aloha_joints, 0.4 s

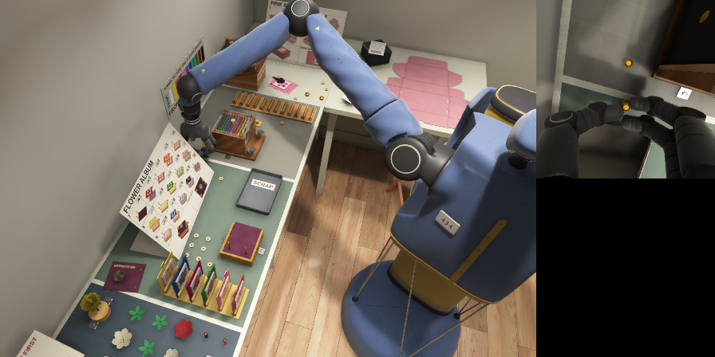R joints 28 116 -55 94 -64 21 -47, 345 -950 37, 0 1 -100, -62 78 1, 1, tips 0 -14 159, 15 13 161, -15 5 158. Torso joints 547. Base. Camera 927 -34 1204, -46 -42 -78, -68 73 1
[0.482, 2.024, -0.954, 1.644, -1.119, 0.365, -0.824, 0.01, 0.000, -0.014, 0.159, 0.015, 0.013, 0.161, -0.015, 0.005, 0.158, 0.547, 0.000, 0.000, 0.000]

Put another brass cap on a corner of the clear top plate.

[0.471, 2.115, -0.875, 1.649, -1.212, 0.460, -0.747, 0.00, 0.000, -0.008, 0.155, 0.015, 0.006, 0.158, -0.015, 0.005, 0.158, 0.547, 0.000, 0.000, 0.000]
